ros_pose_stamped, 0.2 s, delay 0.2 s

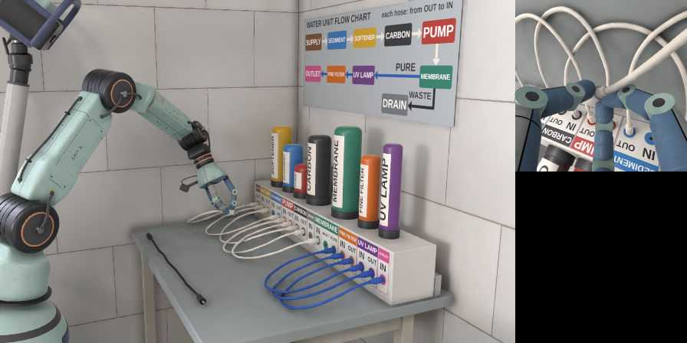R 521 172 96, 30 -41 -86, 61 78 -15, 6, tips 0 -15 145, 3 7 142, -6 8 144. Base. Camera 4 -1270 523, 39 90 -20, 92 -39 0
pose: {position: {x: 0.5212, y: 0.1717, z: 0.0958}, orientation: {x: 0.298, y: 0.918, z: -0.153, w: 0.213}}
gripper: {position: 0.0057}
thumb: {thumb_x: 0.0000, thumb_y: -0.0146, thumb_z: 0.1445}
index: {index_x: 0.0034, index_y: 0.0075, index_z: 0.1425}
middle: {middle_x: -0.0062, middle_y: 0.0075, middle_z: 0.1444}
base: {forward: 0.0000, left: 0.0000, turn_left: 0.000}

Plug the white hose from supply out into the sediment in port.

pose: {position: {x: 0.5889, y: 0.2129, z: 0.0842}, orientation: {x: 0.065, y: 0.964, z: -0.107, w: 0.235}}
gripper: {position: 0.0385}
thumb: {thumb_x: 0.0000, thumb_y: 0.0184, thumb_z: 0.1206}
index: {index_x: -0.0276, index_y: -0.0155, index_z: 0.1075}
middle: {middle_x: 0.0278, middle_y: -0.0165, middle_z: 0.1054}
